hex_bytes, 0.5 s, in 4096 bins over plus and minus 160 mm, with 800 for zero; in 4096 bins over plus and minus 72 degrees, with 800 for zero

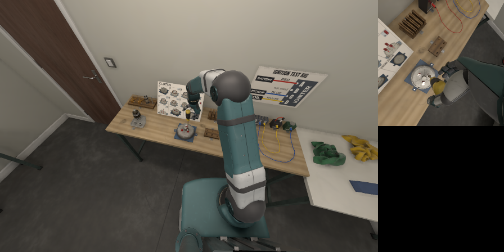R -2 649 577, -56 80 21, 75 60 -28, 67, tips 15 6 124, 24 88 126, 7 87 125. Base. Head 1 54. Camera 925, 0 81 59, 100 0 0

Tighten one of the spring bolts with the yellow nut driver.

81D7F480980546532B4E7800800800800800800800800800800800800800800
